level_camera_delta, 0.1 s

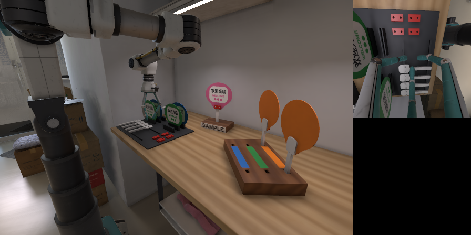R -169 283 889, -7 100 -5, -98 -7 -17, 33, tips 0 -23 199, 20 12 199, -20 12 200. Base. Camera 1209, -1 31 95, 100 4 0

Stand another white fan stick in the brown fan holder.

R501500499500500500501t500500500i500500500m500500500 B500501500
